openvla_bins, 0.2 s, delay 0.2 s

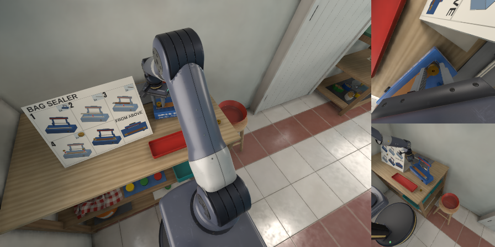R -137 -104 845, 0 58 82, -97 -22 15, 35. Base. Head -22 54. Camera 724, 0 -58 -81

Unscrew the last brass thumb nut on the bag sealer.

128 128 128 128 128 128 1 128 128 128 128 128
